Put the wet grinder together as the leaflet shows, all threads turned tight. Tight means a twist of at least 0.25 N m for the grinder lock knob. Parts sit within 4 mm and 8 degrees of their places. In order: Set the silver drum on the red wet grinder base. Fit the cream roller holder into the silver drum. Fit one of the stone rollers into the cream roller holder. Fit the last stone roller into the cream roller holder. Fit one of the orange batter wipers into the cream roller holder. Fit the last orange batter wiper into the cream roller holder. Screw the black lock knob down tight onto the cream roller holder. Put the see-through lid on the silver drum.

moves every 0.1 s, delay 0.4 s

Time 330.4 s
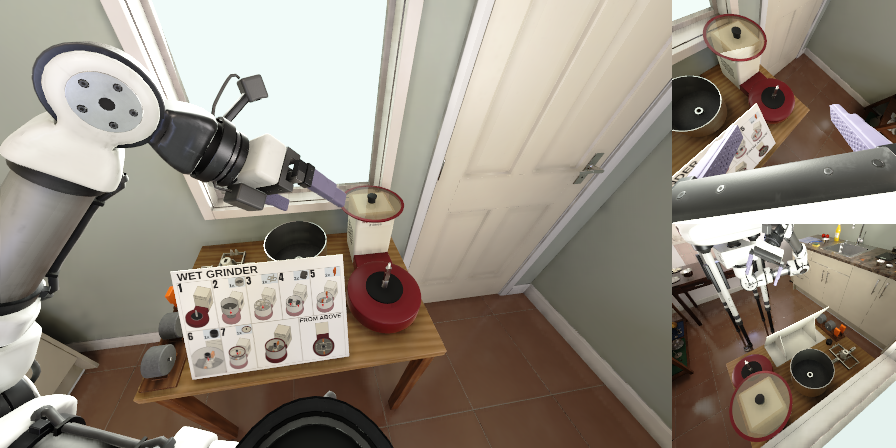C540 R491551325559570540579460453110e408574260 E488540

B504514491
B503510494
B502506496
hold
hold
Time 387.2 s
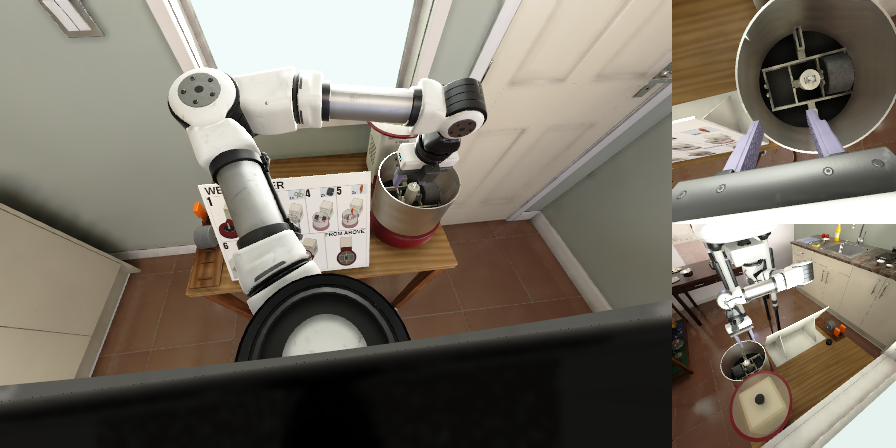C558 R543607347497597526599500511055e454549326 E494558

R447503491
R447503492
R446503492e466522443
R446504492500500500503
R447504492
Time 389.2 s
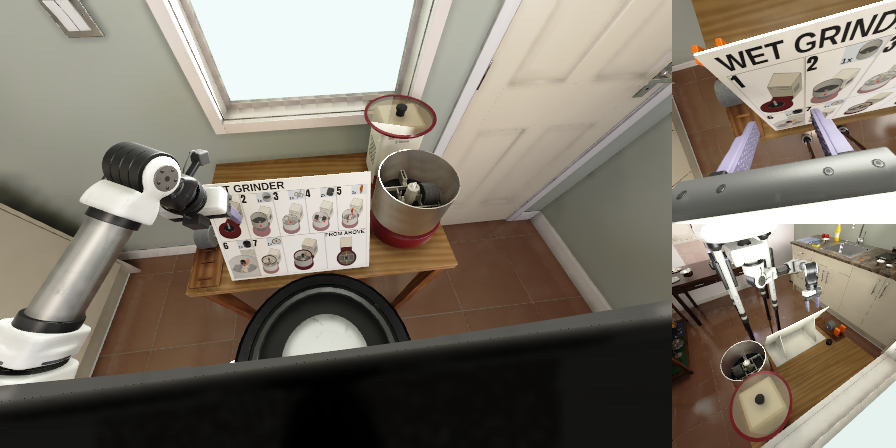C558 R430615323498597526599499511065e413584222 E494558

R470526521
R481527525
R491527527
R496525525
R499522520
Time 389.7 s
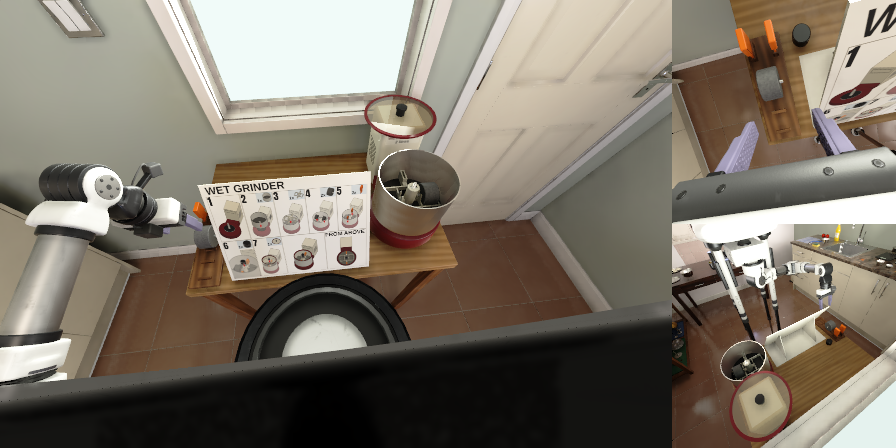C558 R403623323498597525599500511068e414588220 E494558

R500516514e499510513
R501508507
hold
hold
hold
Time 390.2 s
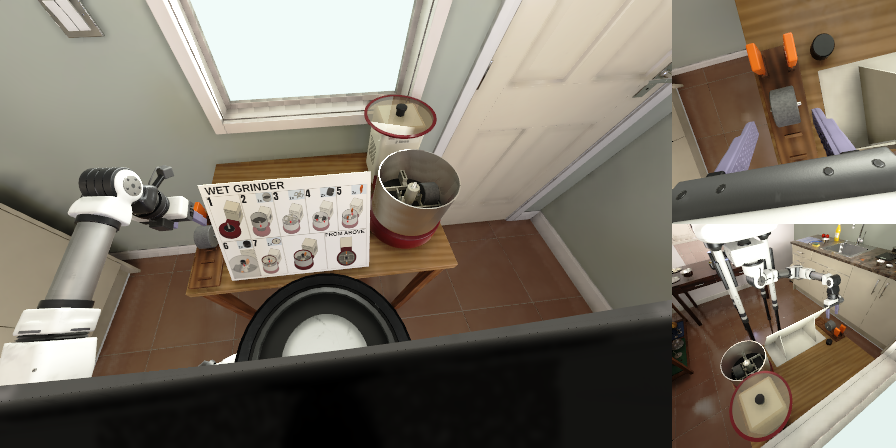C558 R398637335497597525599500511068e412593231 E494558

R500502500
R500510499500499500500
R499519499
R499525499
R499526499
R500522499
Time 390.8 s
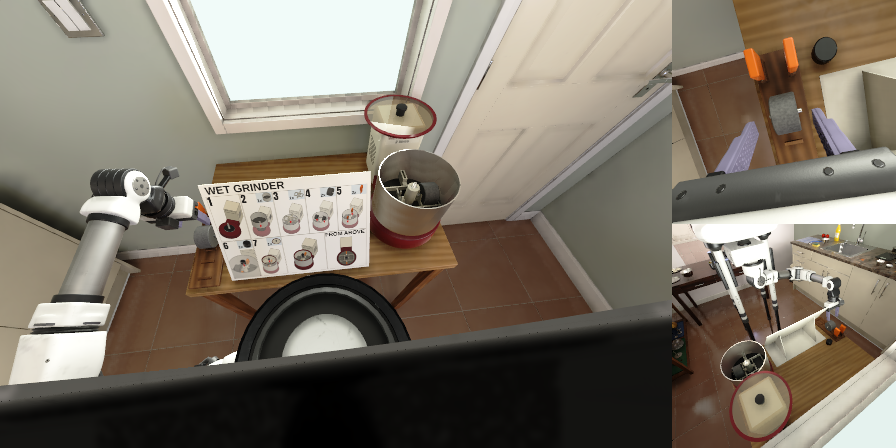C558 R398639336497597525599500511068e412594232 E494558

R500515499
R500508499
hold
hold
R500500500500500500460
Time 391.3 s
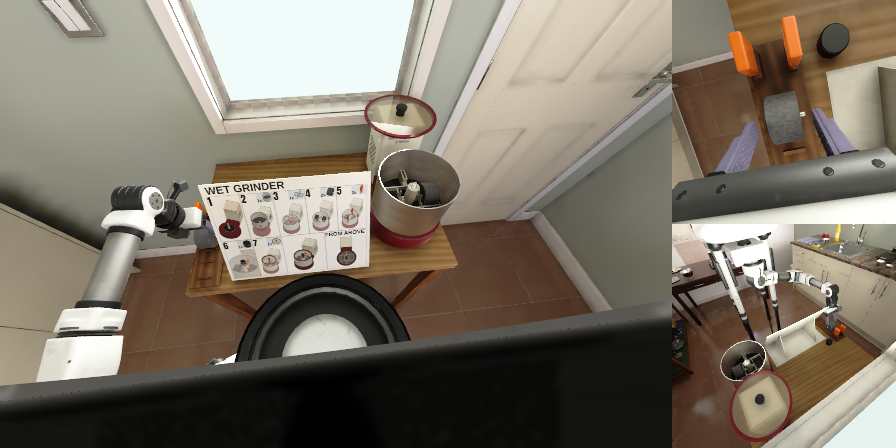C558 R397650336497597525599500512068e414600232 E494558

R500500500500500500460
R500500500500500500460
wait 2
R500500500500500500460
R500500500500500500460
R500500500500500500490
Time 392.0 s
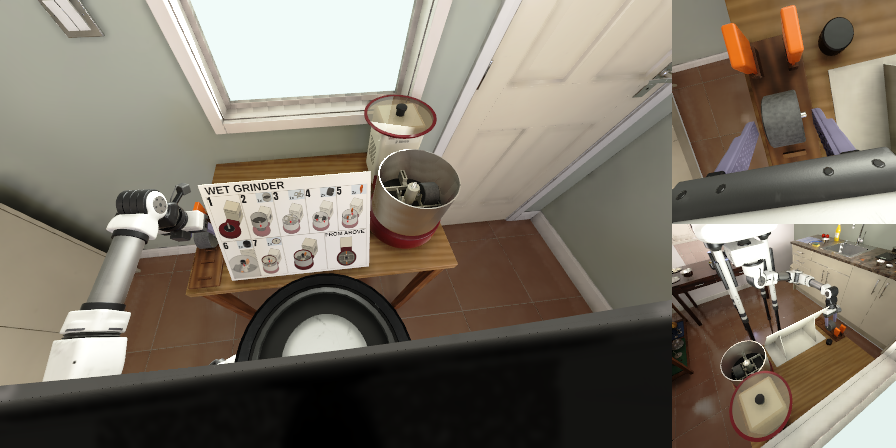C558 R397653336497597525599500512065e414601231 E494558

R500498500500500500490
R500489500500500500490
R500477501
R500464500
R500456499
R500461500
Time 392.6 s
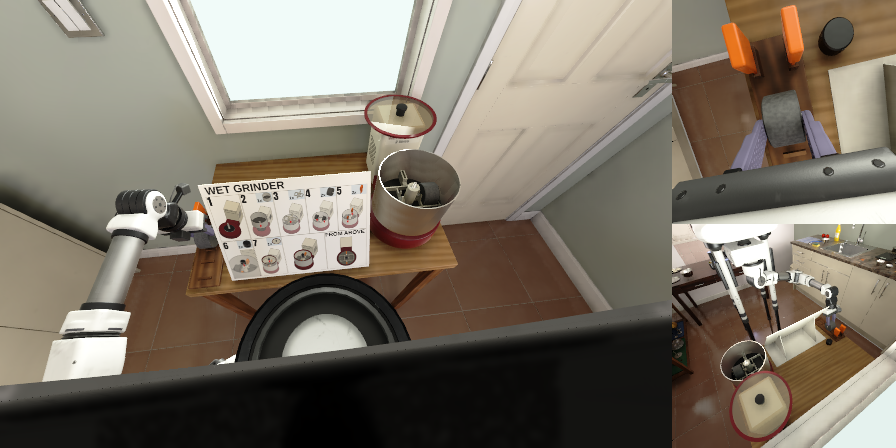C558 R398652336497597525599500512044e414601231 E494558

R500473500e498492502
R500486500e499497502
hold
hold
hold
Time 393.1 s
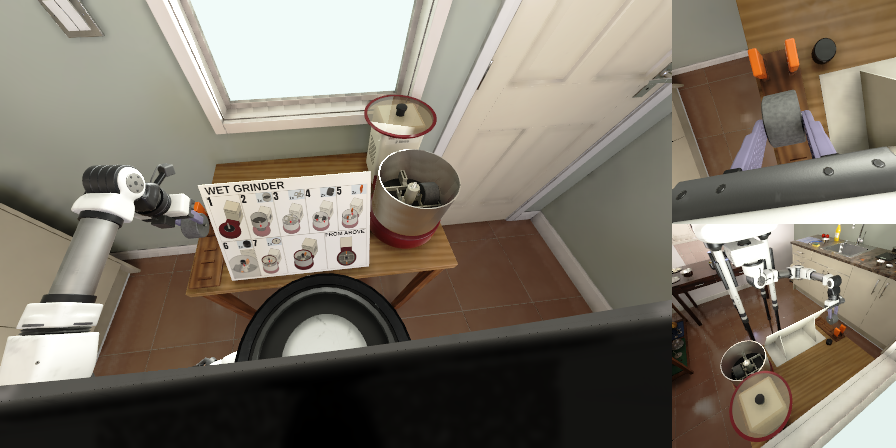C558 R397634336497597525599500512044e412592232 E494558

R502492493
R504484484
R508474474
R513467469
R519464467
